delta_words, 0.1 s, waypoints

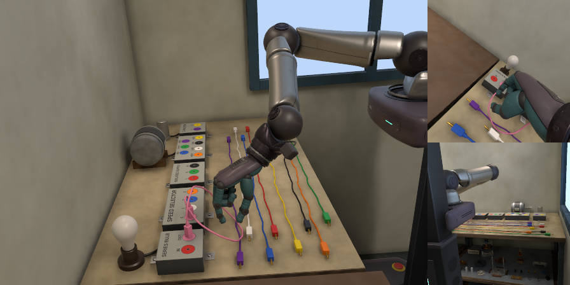R 0 491 712, -12 97 -19, -97 -15 -19, 11, tips 16 28 124, 15 65 125, 7 43 74, -10 40 66, -22 39 59. Base. Camera 580, -3 40 92, 100 8 0

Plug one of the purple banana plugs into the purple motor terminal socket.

R right 11 down 28 away 3 tipnear 13 cw 6 tipright 7 open 1t500500500i499500500m500500499r500500500l500500500 B499500500
